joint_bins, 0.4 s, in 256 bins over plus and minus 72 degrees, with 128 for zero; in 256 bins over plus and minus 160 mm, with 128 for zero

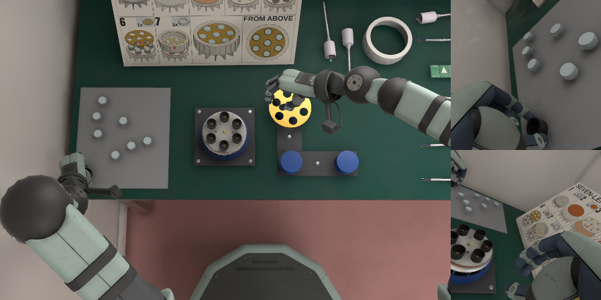R joints 116 19 38 90 -8 -19 -50, 534 21 131, -16 33 -93, 56 81 19, 17, tips 12 25 104, 20 55 105, 5 55 105, -9 34 55. L joints 133 31 -34 118 -22 26 -27, 405 455 16, -1 0 -100, -94 -34 1, 10, tips 13 -23 105, 13 -55 106, 5 -37 62, -8 -34 55. Torso joints 662. Base. Camera 202 140 1106, 23 -1 -97, -1 -100 1

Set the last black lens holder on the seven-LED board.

128 128 128 128 128 128 128 55 128 128 128 128 128 128 128 128 128 128 128 128 128 128 128 128 128 128 128 0 129 127 127 129 131 127 128 128 125 128 128 126 128 128 128 128
